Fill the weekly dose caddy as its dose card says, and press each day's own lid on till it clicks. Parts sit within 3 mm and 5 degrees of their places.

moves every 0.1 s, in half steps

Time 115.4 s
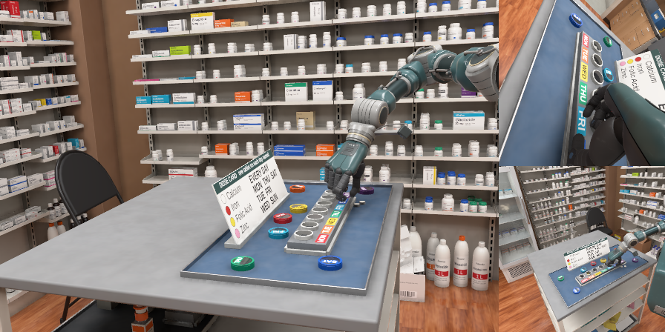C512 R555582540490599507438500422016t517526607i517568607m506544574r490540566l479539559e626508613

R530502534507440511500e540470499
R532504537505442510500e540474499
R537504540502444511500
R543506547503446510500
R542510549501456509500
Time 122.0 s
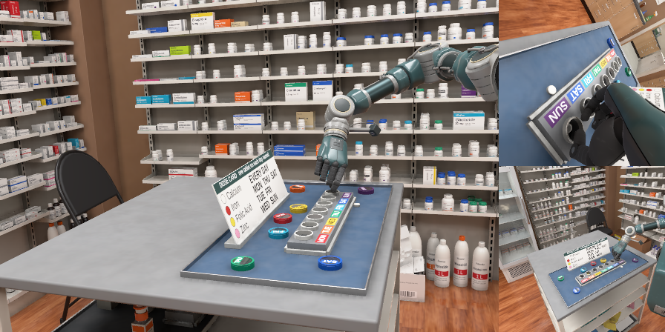C512 R549582565474597502493500400007t517531607i518562608m507544568r490542560l479540554e631506613

R541488474502516507500t500494500i499507500m500500504l500500502
R555498464502526511500m500500505r500500503l500500503
R561508458504532514500
R557514459505530515500m500500502r500500502
R540522465503520510500m500500501r500500502l500500501
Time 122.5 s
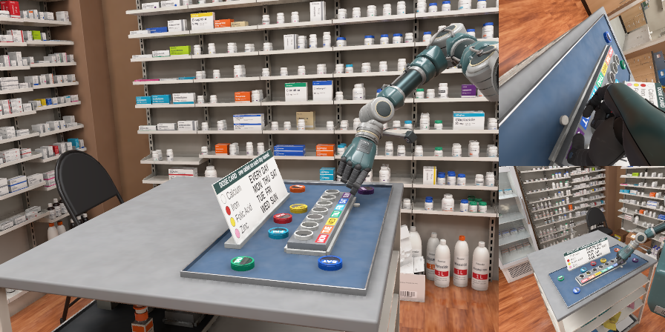C512 R562584557466593511471501404015t518526607i517568608m507544573r490541564l479540557e642495612

R521524476501510504500
R509518486499504502500r500499501l500499501
R503506492m500500501r500499501
hold
Rl501500501
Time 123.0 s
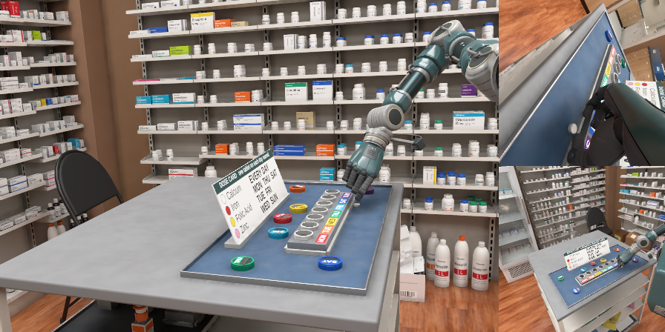C512 R564586555465593512468500405015t517526607i517568608m507544574r490540565l478539559e641493611

R499502496r500500501
R499508497l500500501
R497516497
R494520498
R494522500502500501500
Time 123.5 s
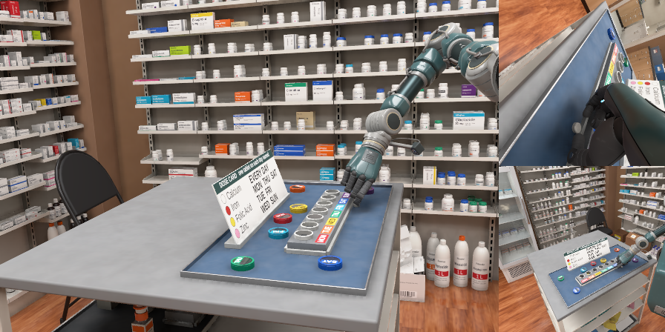C512 R563589555465593512468500405015t517526607i517568608m507544574r490540566l478539560e639495612

R494520498
R496516499
R497510497
hold
R501504498
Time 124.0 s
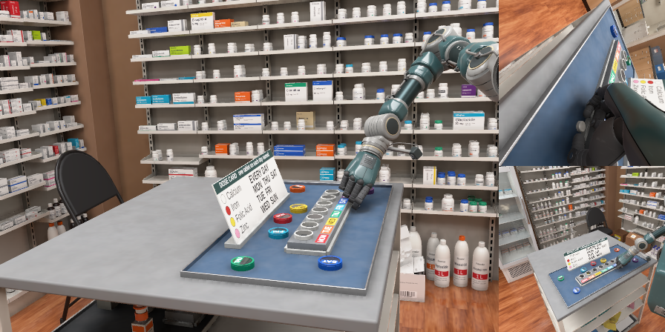C512 R562592555464593512468500405015t517526606i517568607m507544574r490540566l478539560e637497612

hold
Ri500501502
Rt500503500i500499502
R501502498t500505500i500496501
hold
Rt500503500i500496501
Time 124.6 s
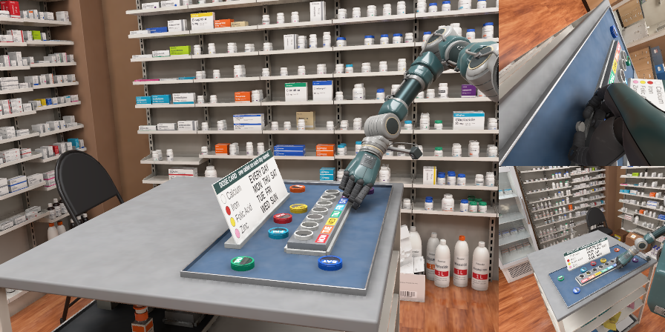C512 R562592555464593512468500405010t517530606i517566607m507544574r490540566l478539560e637497612

Ri500496501
Rt500501500i500496501
Rt500502500i500495500
Rt500503500i501495500
Rt500503500i501495500
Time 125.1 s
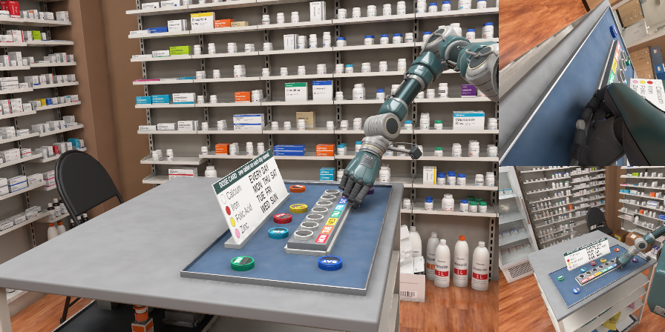C512 R561592555464593512468500405005t517533607i518562607m507544574r490540566l478539560e637497612

Rt500503500i500495501
Rt500499499i500499499m500500499
R503502499t501501498i501497498m500500497r500500497l501500498
R499492497
R494476494t500503498i500497499m500500497r500500497l501500497
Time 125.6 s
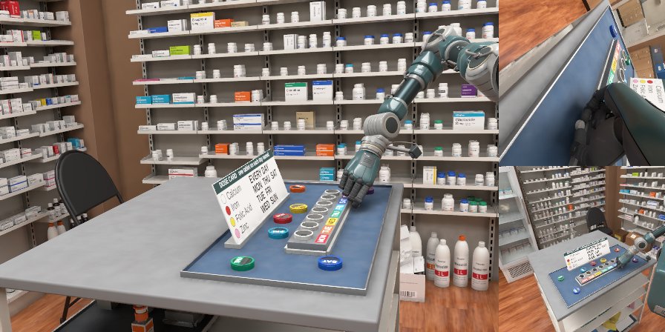C512 R561591555465593512468500405004t518533606i519559607m507544572r490540564l479539558e637497612

R474464489t500503500i500498500m500500497r500500497
R452460487t500501500m500500497l500500498
R434464487t500501500m500500497r500501497l500500498
R430470488t500501500i500499500l500501498
R439486491i500499500
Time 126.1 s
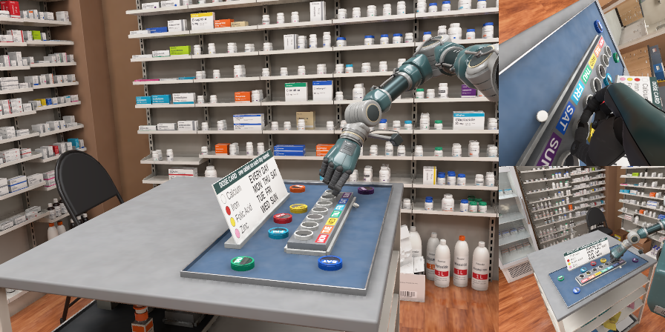C512 R547582553465593512468500405001t518535606i519558607m507544568r491541560l479540555e632502613

R457500495t500503501i500496501m499500507r500499506l500499505
R478504496t499504501
Rt500504501i501496501
Rt500503500i501496500
Rt500503500
